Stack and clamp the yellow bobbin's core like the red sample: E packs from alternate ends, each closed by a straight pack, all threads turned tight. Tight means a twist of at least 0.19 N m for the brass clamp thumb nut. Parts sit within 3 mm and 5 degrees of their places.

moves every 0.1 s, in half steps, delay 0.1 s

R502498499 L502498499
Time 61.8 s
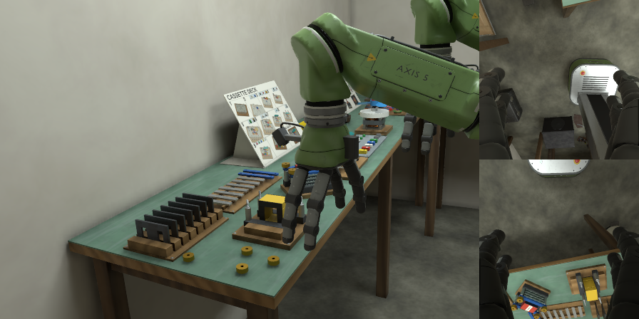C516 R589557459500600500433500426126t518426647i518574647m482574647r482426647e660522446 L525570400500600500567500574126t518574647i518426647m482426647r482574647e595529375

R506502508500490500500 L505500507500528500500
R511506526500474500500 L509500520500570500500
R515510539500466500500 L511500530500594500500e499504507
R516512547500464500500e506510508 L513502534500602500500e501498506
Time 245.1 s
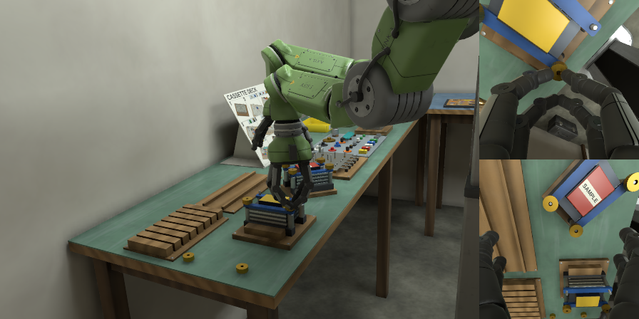C516 R522579543500600500586500449126t518420643i518580643m482580643r482420643e588527504 L520591471500600491600500498008t518509647i518486647m482495646r482504646e548524405

L483506503498620501500
L486506508498620501500
L487506510498620501500
L491506512499620503500
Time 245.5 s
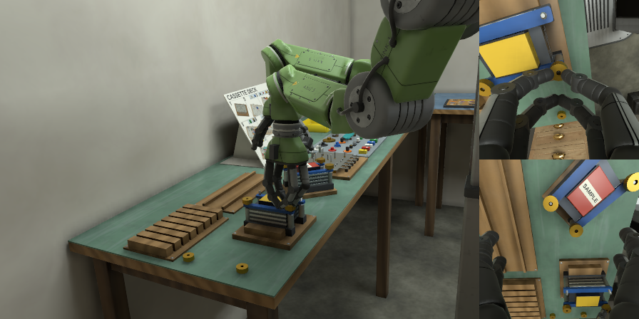C516 R522579543500600500586500449126t518420643i518580643m482580643r482420643e588527504 L516591472493600495561500421008t518509647i518486647m482495646r482504646e549528404

L495506515499620503500
L499506517499620503500
L503506517498620501500
L507506515500620500500
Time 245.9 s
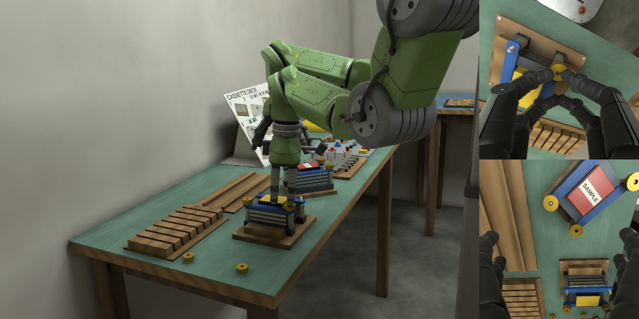C516 R522579543500600500586500449126t518420643i518580643m482580643r482420643e588527504 L515591476491600503477500403008t518509647i518486647m482495646r482504646e549531403

L510506513501620502500
L513506511501620502500
L517506509501620502500
L518506503501620502500
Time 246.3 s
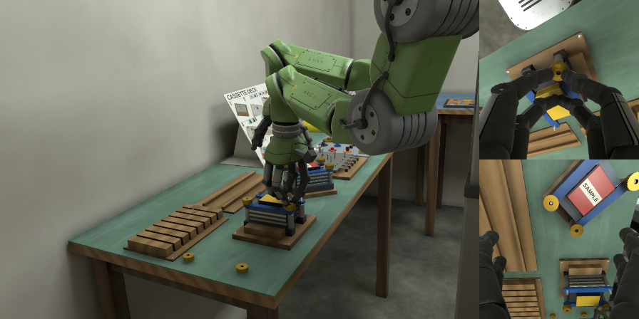C516 R522579543500600500586500449126t518420643i518580643m482580643r482420643e588527504 L517591478496600508410500457008t518509647i518486647m482495646r482504646e550533402

L519506500500620500500
L519506496500620500500
L518506491502620499500
L516506488502620499500
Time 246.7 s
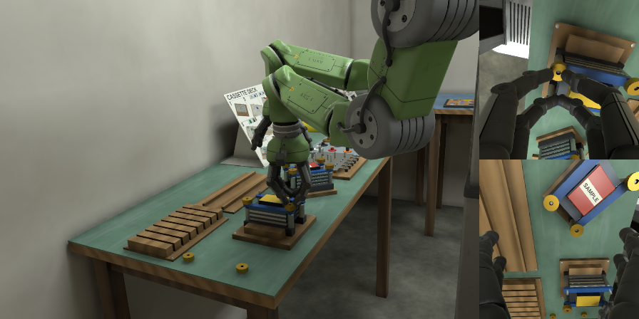C516 R522579543500600500586500449126t518420643i518580643m482580643r482420643e587527504 L521591479504600508410500543008t518509647i518486647m482495646r482504646e549535403

L514506485502620499500
L510506482500620500500
L508506481499612498500
L505506485499572498500
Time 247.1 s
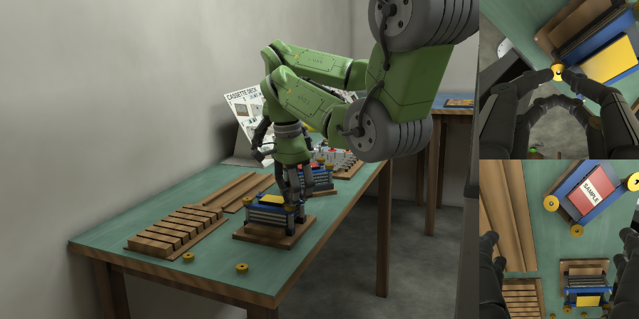C516 R522579543500600500586500449126t518420643i518580643m482580643r482420643e588527504 L523591476509600502476500597008t518509647i518486647m482495646r482504646e549537405

hold
hold
hold
Lt501478487i500532482m500528482r500472482
Lt501489493i500519491m500513492r500487492
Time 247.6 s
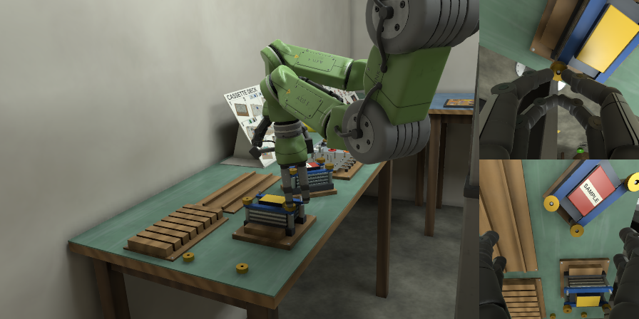C516 R522579543500600500586500449126t518420643i518580643m482580643r482420643e588527504 L524591475509600499507500600008t518509647i518486647m482495646r482504646e549537405

Lt501502498i500503498m500495499r500506499
Lt500507500i500497500m500489501r500512501
Lt500507501
Lt500508502i500495502
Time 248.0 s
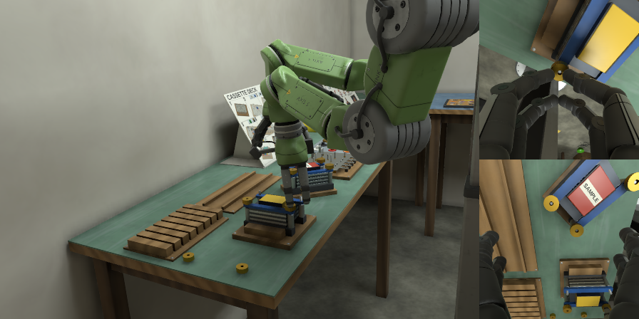C516 R522579543500600500586500449126t518420643i518580643m482580643r482420643e588527504 L524591474509600499507500600009t519512645i518487645m482491645r482509645e549537405

Lt500508502i500497501r500504501
Lt500508502i500499500r500502500
L500502504500476500500t500508502m500499500
L500496512500428500500t500508502
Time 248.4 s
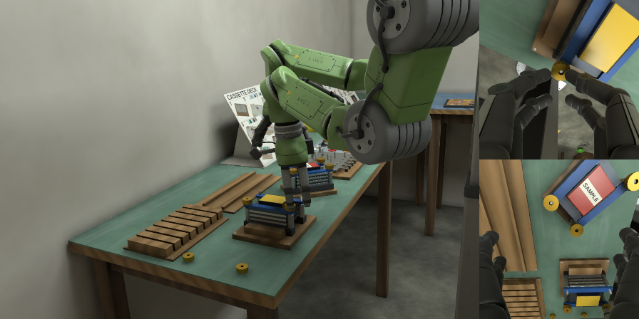C516 R522579543500600500586500449126t518420643i518580643m482580643r482420643e588527504 L524591474510600499506500600016t519514645i518482647m482484646r482516647e549537405

L498494515500396500500t500503501
L495496515500386500500t500497500
L491498512500384500500
L489500509500384500500t500496499
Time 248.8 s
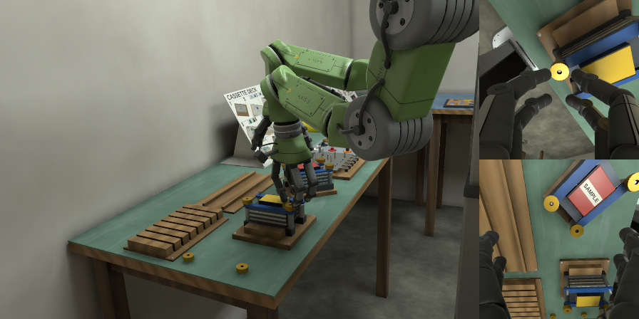C516 R522579543500600500586500449126t518420643i518580643m482580643r482420643e588527504 L523591478508600505442500581023t519521647i518483646m482483646r482517646e549535404

L485498507501382502500
L485498502501382502500
L486500499500384500500
L486500497500384500500
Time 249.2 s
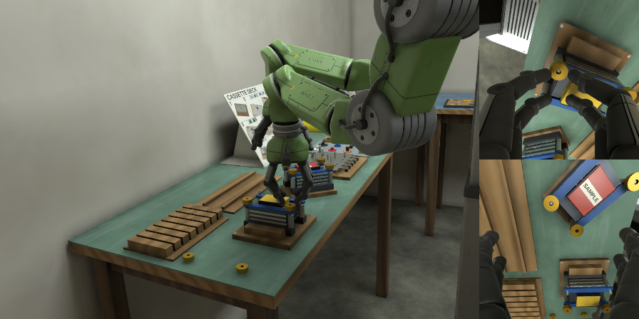C516 R522579543500600500586500449126t518420643i518580643m482580643r482420643e588527504 L519591479501600510400500506019t519517646i518483646m482483646r482517646e550533403

L486500492501384502500
L487498489501384502500
L489500486500384500500
L492500484500382500500
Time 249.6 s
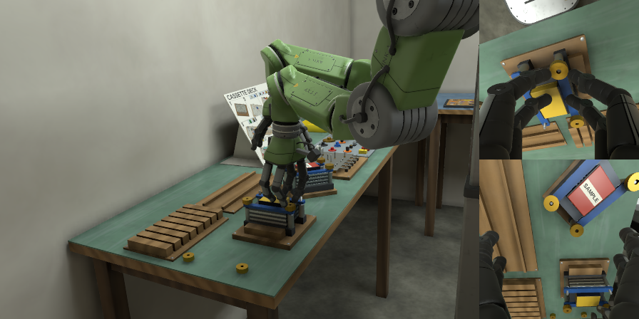C516 R522579543500600500586500449126t518420643i518580643m482580643r482420643e588527504 L516591478493600507432500427019t519517646i518483646m482483646r482517646e550531402

L499500482500382500500
L501498483500384500500
L503498482500384500500
L509500483500382500500
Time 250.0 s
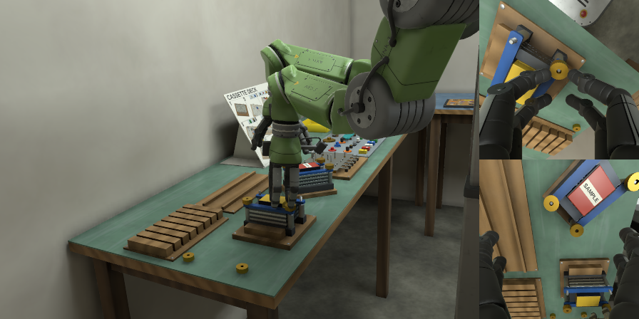C516 R522579543500600500586500449126t518420643i518580643m482580643r482420643e588527504 L515591474490600499514500401019t519517646i518483646m482483646r482517646e549527403

L512500486500382500500
L513500487500384500500
L515500491500384500500
L517500494500382500500
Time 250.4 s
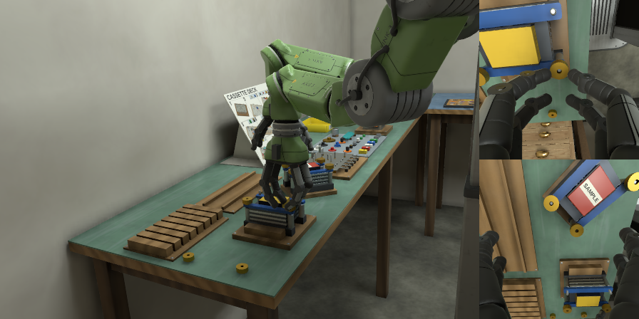C516 R522579543500600500586500449126t518420643i518580643m482580643r482420643e588527504 L517591471495600492586500448019t519517646i518483646m482483646r482517646e548523404

L518500499500382500500
L517502501500384500500
L517502506500384500500t500495500i500505500m500505500r500495500
L517502509500382500500
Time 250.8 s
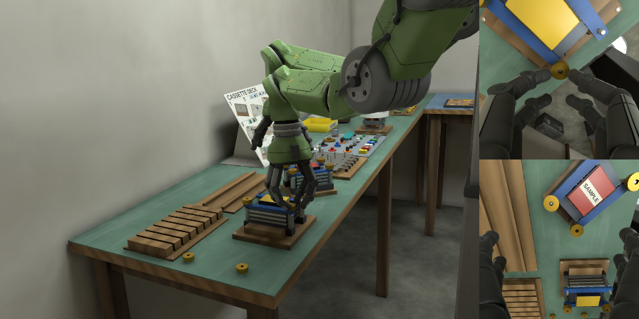C516 R522579543500600500586500449126t518420643i518580643m482580643r482420643e588527504 L521591470504600491594500534019t519517646i518483646m482483646r482517646e548518406

L511500507500408500500t500495500m500505500
L505502501500456500500t500502500i500499500m500505500r500495500
Lm500505500r500495500
Lm500505500r500495500e501542497
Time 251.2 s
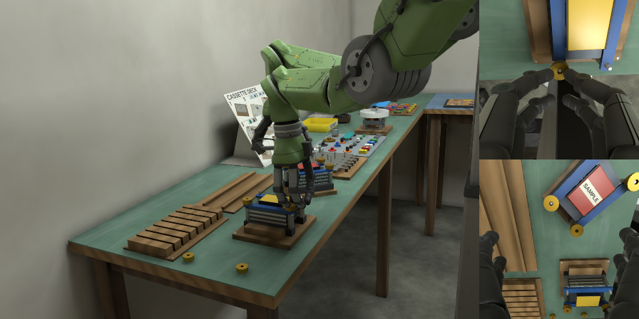C516 R522579543500600500586500449126t518420643i518580643m482580643r482420643e588527504 L523591472508600495555500583011t518513646i518486647m482488647r482512647e548515406

Lm500505500r500495500
Lt500501501i500501500m500501500r500499500
L502500499t500491497i500515495m500513494r500487494
Lt500482492i500527487m500525485r500475485
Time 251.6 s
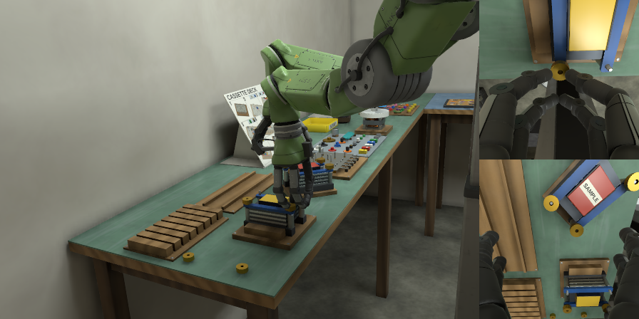C516 R522579543500600500586500449126t518420643i518580643m482580643r482420643e588527504 L523591472508600495555500584014t518514646i518484647m482493647r482507647e548517406

Lt500482491i500528486m500527484r500473484
Lt500482491i500528485m500527484r500474484
Lt500481490i500529484m500527483r500473483
Re500498500 L500502496500528500500t500480490i500530483m500528482r500472482e500520500
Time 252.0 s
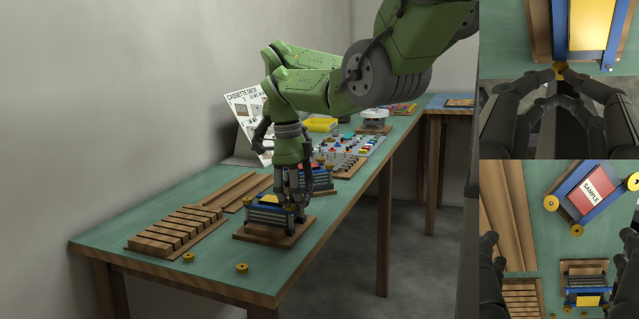C516 R522579543500600500586500449126t518420643i518580643m482580643r482420643e588527504 L523591472508600495555500584008t518512645i518487646m482495645r482505645e548516406

L495504491500574500500t500479489i500531482m500529481r500471481
L489504490500606500500i500532482m500530480r500470480
L486504492500618500500t500478488i500533480m500531479r500469479
L485504495498620501500
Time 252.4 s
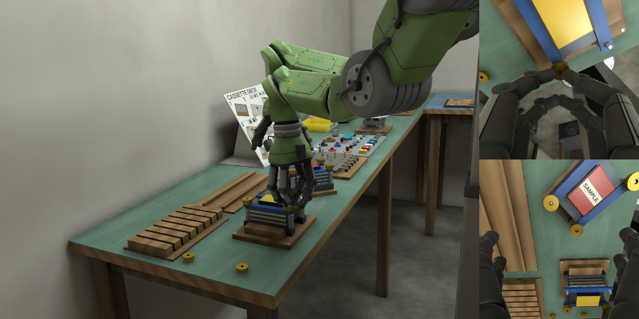C516 R522579543500600500586500449126t518420643i518580643m482580643r482420643e588526504 L521591471504600492592500540008t518512645i518487646m482495645r482505645e548520405

L485504498498620501500
L485504502499620498500
L486504504499620498500
L488504507498618501500
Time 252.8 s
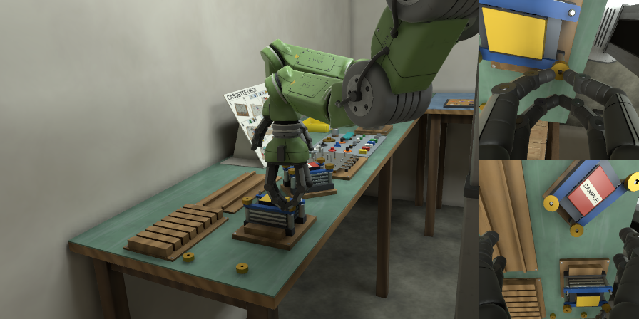C516 R522579543500600500586500449126t518420643i518580643m482580643r482420643e588526504 L517591471496600492588500453008t518512645i518487646m482495645r482505645e548524405

L492504510498618501500
L493504511500620500500
L497504514500620500500
L501504513498620501500
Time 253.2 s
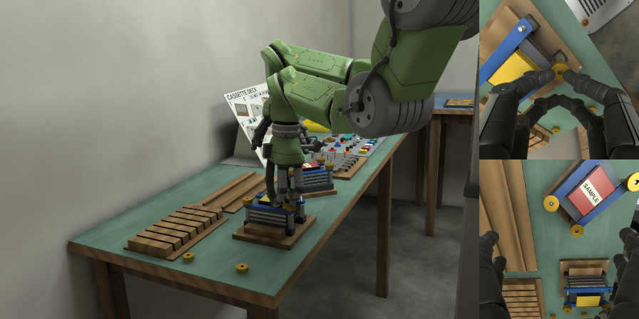C516 R522579543500600500586500449126t518420643i518580643m482580643r482420643e588526504 L515591474491600499520501402008t518512645i518487646m482495645r482505645e549527403

L504504514498620501500
L507504512500618500500
L511504510500618500500
L513504506501620502500
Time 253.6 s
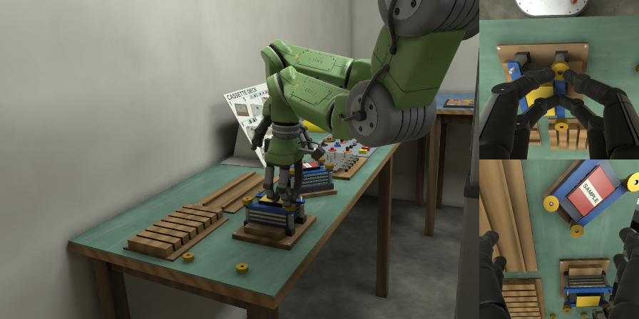C516 R522579543500600500586500449126t518420643i518580643m482580643r482420643e588526504 L516591478493600506436501423008t518512645i518487646m482495645r482505645e549530403

L515504505501620502500
L515504502500620500500
L517504497500620500500
L516504495500618500500
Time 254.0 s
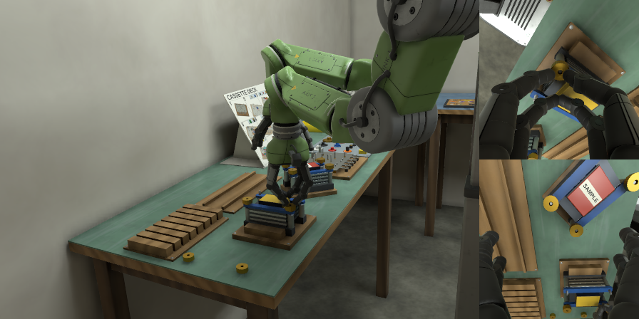C516 R522579543500600500586500449126t518420643i518580643m482580643r482420643e588526504 L520591479501600510400501501008t518512645i518487646m482495645r482505645e550533403

L515504491500618500500
L513504487500620500500
L511504487500620500500
L509504483502620499500
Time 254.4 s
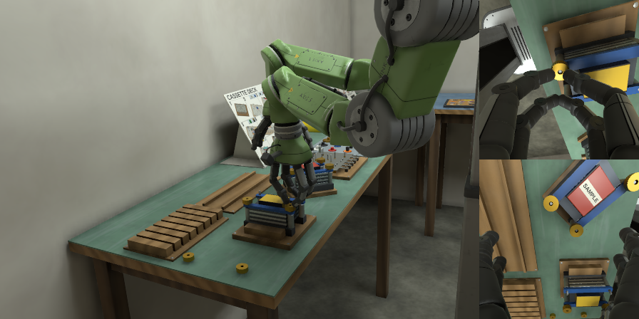C516 R522579543500600500586500449126t518420643i518580643m482580643r482420643e588526504 L523591478508600505438500578008t518512645i518487646m482495645r482505645e549534404

L505504481502620499500
L502504485500592500500
L500504493500546500500
L501504497
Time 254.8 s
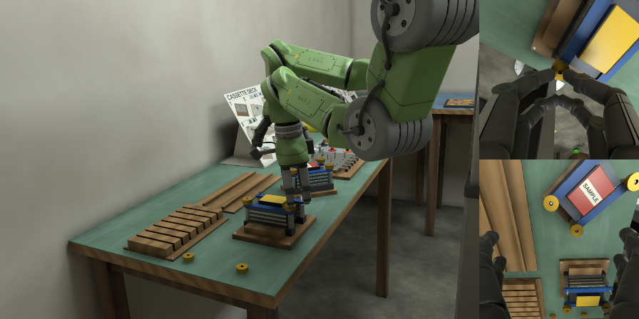C516 R522579543500600500586500449126t518420643i518580643m482580643r482420643e588526504 L524591474509600499506500600008t518512645i518487646m482495645r482505645e549536404

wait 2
Lt500480490i500530483m500528482r500472482
Lt500490495i500518492m500513492r500487492
Lt500501500i500502499m500495500r500505500
Lt500505501i500496501m500488501r500512501
Lt500506502i500495501
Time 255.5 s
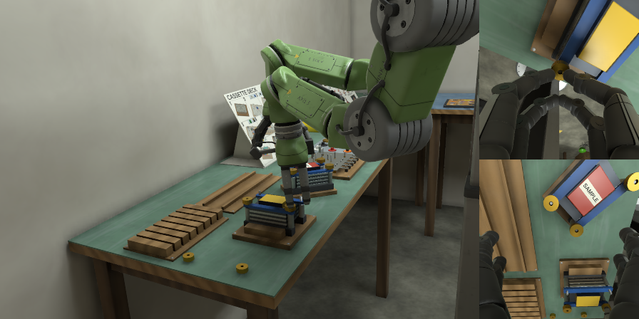C516 R522579543500600500586500449126t518420643i518580643m482580643r482420643e588526504 L524591474509600499508500600009t518512645i518487646m482494645r482506645e549536404

Lt500507501i500494501
Lt500507502i500494502
Lt500508502
L501498502t500508503i500500501
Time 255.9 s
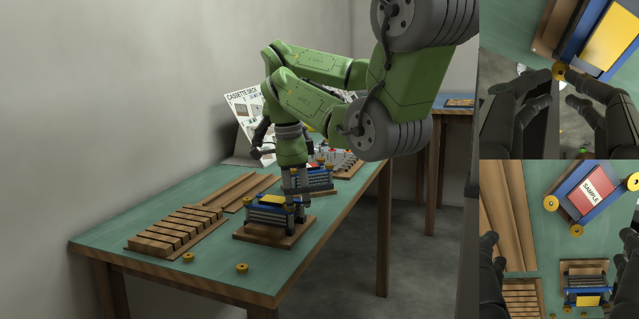C516 R522579543500600500586500449126t518420643i518580643m482580643r482420643e588526504 L524592474510600499509500600015t518513645i518483647m482484646r482517646e549536404

L501490502t500509503i500501499
L499486505500474500500t500503501
L494486513500426500500t500497499
L486492520500394500500
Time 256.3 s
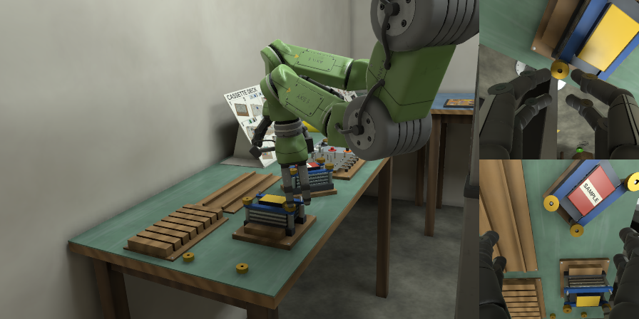C516 R522579543500600500586500449126t518420643i518580643m482580643r482420643e588526504 L524590475510600500501500600023t518522647i518483646m482483647r482517646e549536405

L477496523500386500500t500496499
L465498528500384500500t500498500
L457500530500382500500
L450500530501382502500
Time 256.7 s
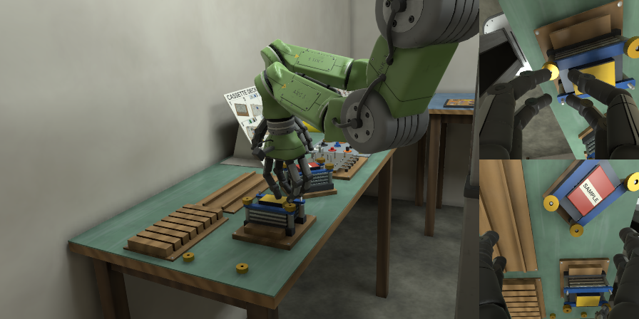C516 R522579543500600500586500449126t518420643i518580643m482580643r482420643e588526504 L518589480507600507426500567018t518517646i518483646m482483647r482517646e548533407

L444498527501384502500
L443498525500384500500
L444498520500382500500
L447498516499384503500
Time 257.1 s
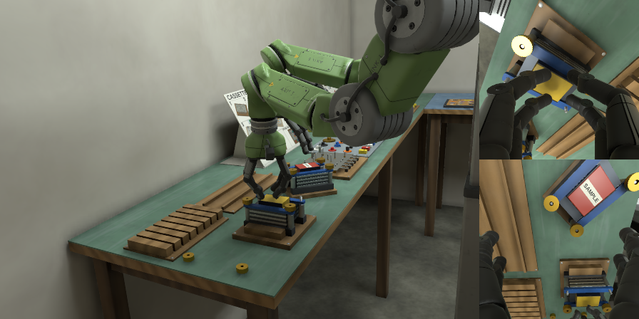C516 R522579543500600500586500449126t518420643i518580643m482580643r482420643e588526504 L506589487499600510401501485018t518517647i518483646m482483647r482517646e545532414

L451498511499384503500
L458498504501384502500
L465500500501382502500
L476500496501382502500
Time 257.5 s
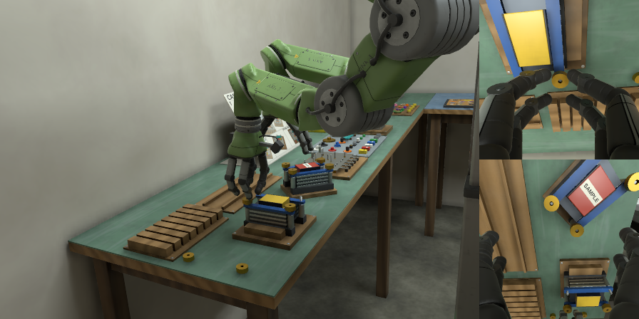C516 R522579543500600500586500449126t518420643i518580643m482580643r482420643e588526504 L494589489492600505449500414018t518517647i518483646m482483647r482517646e541530421

L488498491501382502500e490490515
L498502485500384500500e493494511
Re500500500 L506508483500384500500e493488509
L512508486500382500500
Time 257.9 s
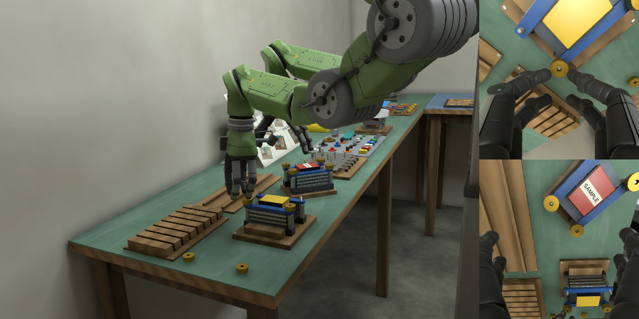C516 R522579543500600500586500449126t518420643i518580643m482580643r482420643e588526504 L491589487491600497535500406018t518517647i518483646m482483647r482517646e538527424

L516504488500382500500
L515500491500382500500
L516500492501382502500
L518500499501384502500
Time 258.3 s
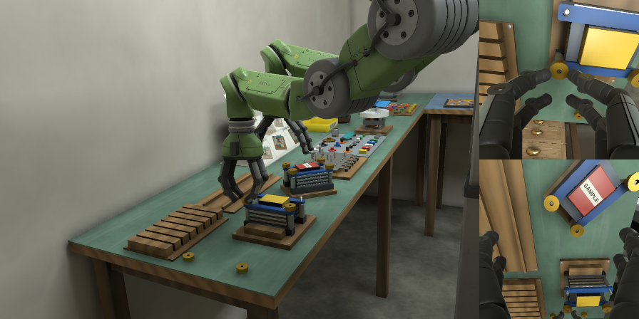C516 R522579543500600500586500449126t518420643i518580643m482580643r482420643e588526504 L494591485497600491595500469018t518517647i518483646m482483647r482517646e537523426

L519502500500384500500
L516502504500382500500t500495500i500504500m500505500r500496500e496494505
L515502510500382500500e498506501
L511500507500410500500t500495500m500505500r500496500e500506500
